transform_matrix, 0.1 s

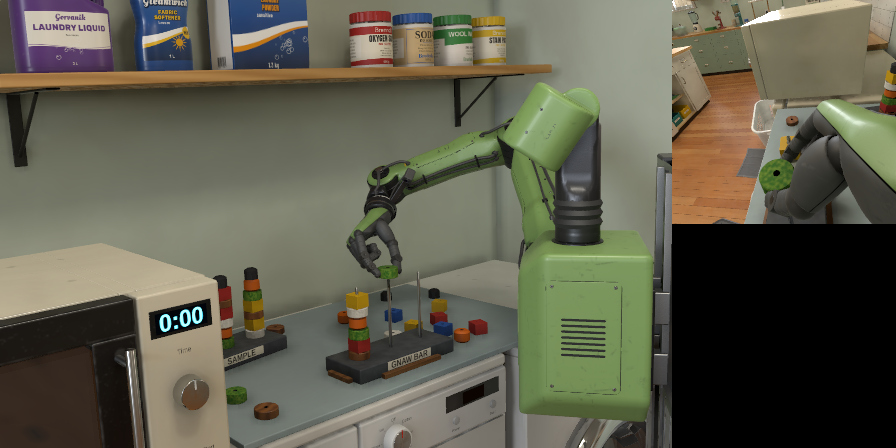R 383 -246 191, -48 46 -74, 69 73 0, 18, tips 15 23 124, 15 67 125, 7 45 63, -10 43 56. Base. Camera 82 1069 508, 28 -94 -17, -96 -28 -5
matrix: -0.541 0.688 -0.484 0.383 0.510 0.725 0.462 -0.246 0.669 0.003 -0.743 0.191; gripper: 0.018; thumb: 0.015 0.023 0.124; index: 0.015 0.067 0.125; middle: 0.007 0.045 0.063; ring: -0.010 0.043 0.056
base: 0.000 0.000 0.000

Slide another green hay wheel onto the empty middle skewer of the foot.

matrix: -0.543 0.685 -0.486 0.382 0.507 0.729 0.460 -0.246 0.669 0.003 -0.743 0.187; gripper: 0.003; thumb: 0.016 0.041 0.120; index: 0.017 0.050 0.120
base: 0.000 0.000 -0.001
